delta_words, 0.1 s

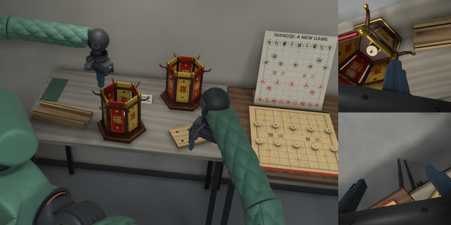R 169 958 985, 0 100 -1, -86 1 51, 110. L -239 1024 1445, 0 100 0, -80 0 60, 0. Base. Camera 1256, 3 63 78, 100 -4 0

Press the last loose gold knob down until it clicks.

R left 1 up 1 near 3 tipaway 0 L right 13 up 43 near 34 ccw 6 open 40 B500500500
